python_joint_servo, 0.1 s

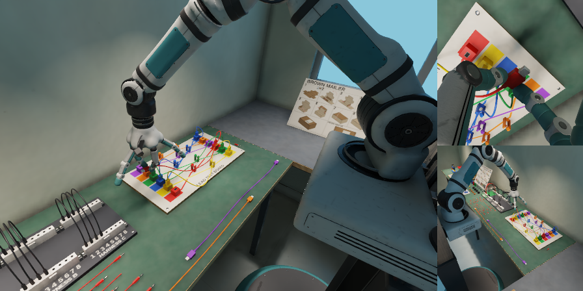R joints -14 45 91 0 44 30, 632 144 909, 0 0 -100, 96 -27 0, 82, tips 0 -18 146, 111 -36 130, 6 10 146, -69 95 129, -110 -36 131. Torso joints 735. Base. Camera 162 532 1367, 41 -74 -54, -85 -52 7
arm.servo_j([-0.244, 0.782, 1.590, 0.001, 0.765, 0.518])
arm.gripper.move(0.082)
arm.move_thumb(0.000, -0.018, 0.146)
arm.move_index(0.111, -0.036, 0.130)
arm.move_middle(0.006, 0.010, 0.146)
arm.move_ring(-0.069, 0.095, 0.129)
arm.move_little(-0.110, -0.036, 0.131)
torso.move(0.735)
base.move(0.000, 0.000, 0.000)

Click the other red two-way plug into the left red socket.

arm.servo_j([-0.215, 0.710, 1.737, 0.001, 0.690, 0.490])
arm.gripper.move(0.067)
arm.move_thumb(0.000, -0.016, 0.146)
arm.move_middle(0.004, 0.005, 0.144)
arm.move_little(-0.111, -0.036, 0.129)
